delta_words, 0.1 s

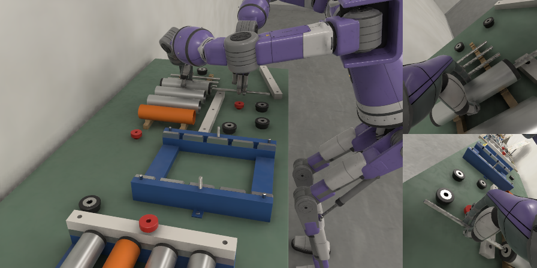R 155 500 1166, -3 100 1, -23 0 -97, 5, tips 15 37 124, 24 57 125, 6 57 125, -10 43 56. L -53 500 1212, 0 100 0, -23 0 -97, 42, tips 14 -17 125, 20 -74 125, 3 -74 126, -12 -74 122. Base. Camera 1345, 0 51 86, 100 -1 0

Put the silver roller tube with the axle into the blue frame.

R left 4 up 1 away 1 tipaway 0 close 5t502514495i498493497m500495498r500500500 L down 1 close 15t501476495i500512498m500508498r500504499 B500500500
